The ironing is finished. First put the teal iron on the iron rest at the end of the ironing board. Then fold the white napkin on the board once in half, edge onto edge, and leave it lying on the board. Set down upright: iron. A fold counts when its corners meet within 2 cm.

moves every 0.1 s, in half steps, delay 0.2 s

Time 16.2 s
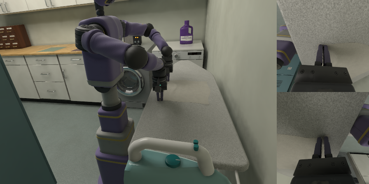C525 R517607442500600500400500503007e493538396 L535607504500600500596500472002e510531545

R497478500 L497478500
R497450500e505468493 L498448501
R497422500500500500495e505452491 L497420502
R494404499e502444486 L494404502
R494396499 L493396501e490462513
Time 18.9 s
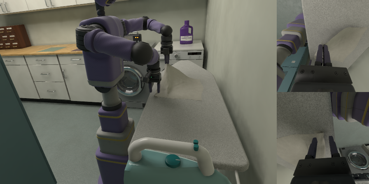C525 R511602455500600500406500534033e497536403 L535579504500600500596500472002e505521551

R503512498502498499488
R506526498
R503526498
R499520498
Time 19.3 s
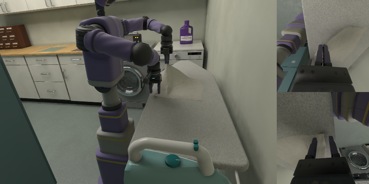C525 R512604454500600500406500534032e497537403 L535579504500600500596500472002e505521551

R500510497
R503502498500500500497
R505500496
R505500496500500500496
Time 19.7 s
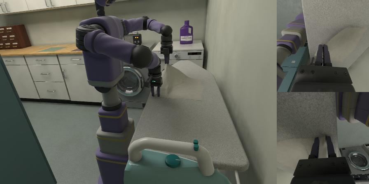C525 R513607454500600500406500534017e496540404 L535578504500600500596500472002e505521551

hold
R502500496
hold
hold
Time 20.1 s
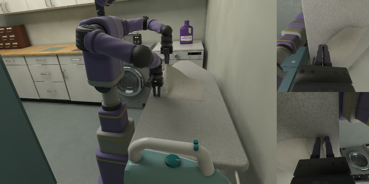C525 R514607454500600500406500534014e497539404 L535579504500600500596500472002e505521551

hold
R500502497500500500493
R502502499500500500493
R500500497500500500494
hold
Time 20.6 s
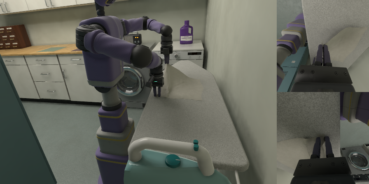C525 R515607454500600500406500534005e497539404 L535579504500600500596500472002e505521551

hold
R497500500500500500495
hold
hold
hold
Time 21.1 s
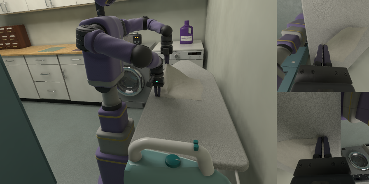C525 R515607454500600500406500534002e497539404 L535579504500600500596500472002e505521551

hold
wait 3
R498478494
R500452490502496499500e503464485
R502438480500486500500
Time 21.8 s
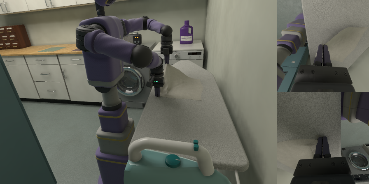C525 R515605453500600500406500534002e497538404 L535579504500600500596500472002e505521551

R502432473500478500500
R504428469500474500500
R504426466500472500500
R502432468500474500500
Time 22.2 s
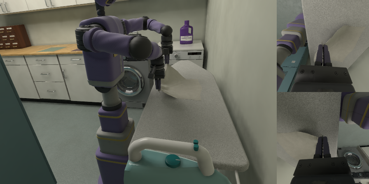C525 R516591448501600501402500520002e496528398 L535579504500600500596500472002e505521551

R503440472500476500500
R499464483498486501500
R497488492
R499498498500498500500
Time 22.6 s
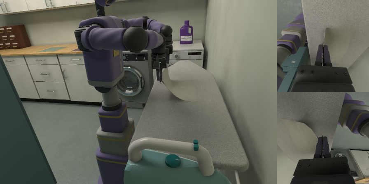C525 R517579443500600501400500504002e493521393 L535579504500600500596500472002e505521551

hold
R496500498
hold
hold
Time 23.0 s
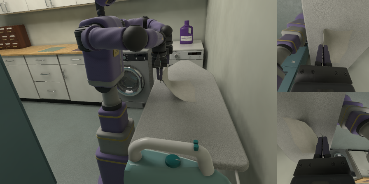C525 R517578443500600501400500503002e493521393 L535579504500600500596500472002e505521551

hold
R496468495 L497468500
R495436494 L498436501
R495416494 L497414500
R496404495 L497402500
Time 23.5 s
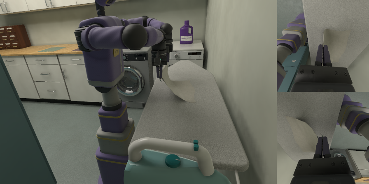C525 R517572442500600501400500503002e492518392 L535572504500600500596500472002e504519551

R498398497e493444508 L497398500
R502404496 L502404499
R518428491 L521428494
R539462485 L541460488
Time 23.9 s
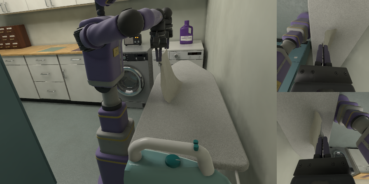C525 R517551442500600501400500503002e490506392 L536551504500600499596500472002e505513550

R555506479 L556506484502500499500
R564542478500500497500 L564542480e535502460
R567556478499500493500 L565556479501500494500
R567560478498500491500 L566558481501500492500
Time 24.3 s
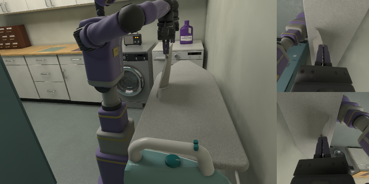C525 R529550439500600501400500503002e492508395 L547551501499600500596500472002e511511543

R564560478499500488500 L565558482500500490500
R564560478500500487500 L566558481500500490500
R565558476500500487500e521530529 L568560480500500490500
R567560475499502488500 L566560481500500490500
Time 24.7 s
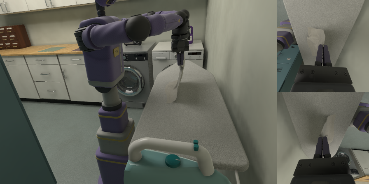C525 R544564435506600501400506503002e496516399 L563563496505600499596495472002e518515534

R561562477499502488500 L560562483500500490500
R548562483498500491500 L547562486
R509560493499500498500 L510560497502500499500e508530465
R471558502499500506500 L472556507501500504500e499522498
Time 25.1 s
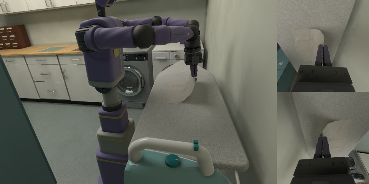C525 R558577431513599501401513504002e500523407 L576577492509600499595491472002e523523522

R451552508499500511500 L451550513501498507500
R446548512498500514500 L448546515502498509500
R447544511500500513500 L450544514502500509500
R455540508501500512500 L454540513502500509500
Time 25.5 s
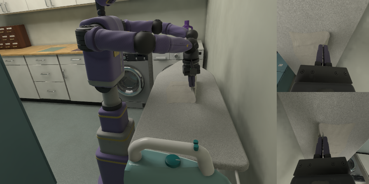C525 R551589433506600500400506504002e499529406 L569589495504600499596496472002e521527526

R470524504501500507500 L471524508
hold
hold
hold
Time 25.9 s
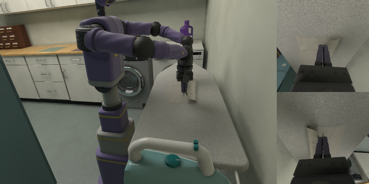C525 R545594434500600501400500504002e498532404 L563594496500600500596500472002e520529529

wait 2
R477508500499498506500 L475508504
R457516503500496513500 L456520509500496500500
R448520505500496516500 L450524511500494500500
R448520505498496517500 L450524511
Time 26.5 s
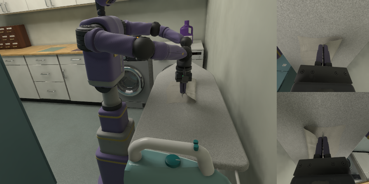C525 R541596435496600501400496502002e498532404 L559597497500600499596500473002e518530532

R448520505500494516500 L450524511502496499500
R454520503501496514500 L455524510503496500500
R477522500501498504500 L477522506501496502500e498502501
R502526499499498493500 L498520501
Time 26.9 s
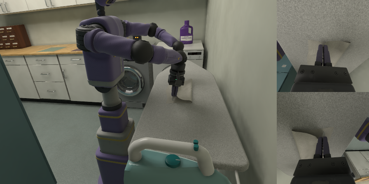C525 R531601437485599501401485499002e497535402 L549602499500600500597500476002e515531538

R512528496500500480500e497508500 L506520498
R508528497499500473515e495502491 L504520499502500499515
R492516496500500480500e490504485 L493512501
R480506498499500493534e494502489 L482506504500500500533
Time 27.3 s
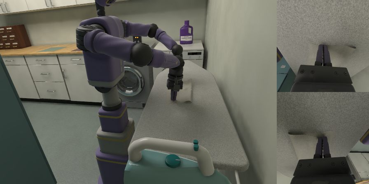C525 R533606437497600500400497499002e496537401 L550607499500600500597500477002e516532536

R478504497e498500494 L479504506
R479500499e494504492 L480500503
Re498502497 L486500501
hold
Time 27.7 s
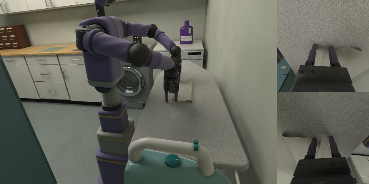C525 R529607437500600500400500499036e494537398 L547607500500600500597500477035e515532538

R494500499
hold
R496498498 L494496499
R496480498 L496480501
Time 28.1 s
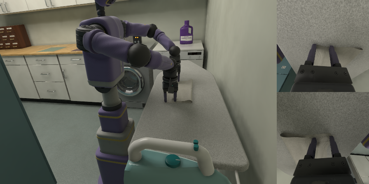C525 R529607437500600500400500499036e494537398 L546607500500600500597500477035e515532538

R494458499500500500507 L496458501500500500508
R487442500 L487440500
R480432503500500500522 L478432502500500500520
R469428506 L468428505
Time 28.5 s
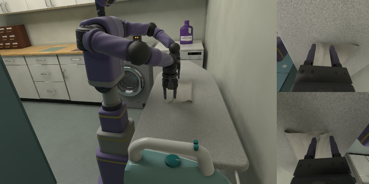C525 R528599437500600500400500499041e494532396 L545599501500600500597500477043e513529541

R462428507501500502512 L462426507500500500511
R462434507 L462434507
R468446505 L468446505
R481468502500500500500 L481468502
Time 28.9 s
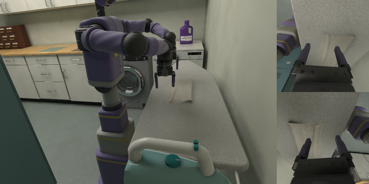C525 R521584438500600500400500499068e492525392 L538584502501600499597499477068e508523548

hold
L499498498
hold
hold
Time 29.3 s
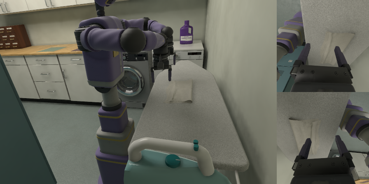C525 R519580439500600500400500499068e491523391 L536580503500600499597500477068e507522550

hold
hold
hold
hold
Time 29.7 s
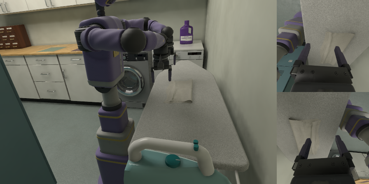C525 R519580439500600500400500498068e491523391 L536580503500600499597500477068e507522550

hold
hold
hold
hold
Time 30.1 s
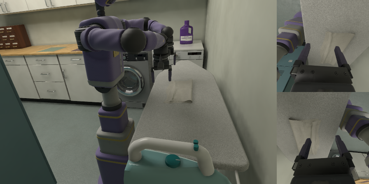C525 R519580439500600500400500499068e491523391 L536580503500600499597500477068e507522550

done
